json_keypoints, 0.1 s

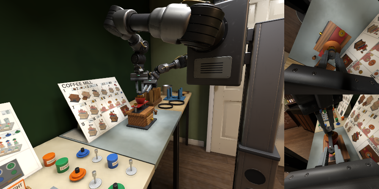R 506 -76 1064, -16 87 -46, 98 19 0, 19. L 489 17 1081, 0 0 -100, 85 53 0, 23. Base. Camera -33 698 1227, 58 -79 -19, -81 -59 -4
{"right": {"points": [525.6, -181.1, 1119.4, 486.8, -80.0, 1064.2, 525.2, -72.8, 1064.2]}, "left": {"points": [488.8, 17.2, 1200.6, 507.3, 28.3, 1080.6, 471.0, 5.7, 1080.6]}, "base": [0.0, 0.0, 0.000]}

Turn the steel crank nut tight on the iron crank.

{"right": {"points": [526.5, -181.4, 1119.1, 489.8, -79.8, 1064.2, 523.4, -73.4, 1064.2]}, "left": {"points": [489.0, 17.2, 1196.4, 505.7, 17.0, 1076.5, 472.9, 16.8, 1076.4]}}
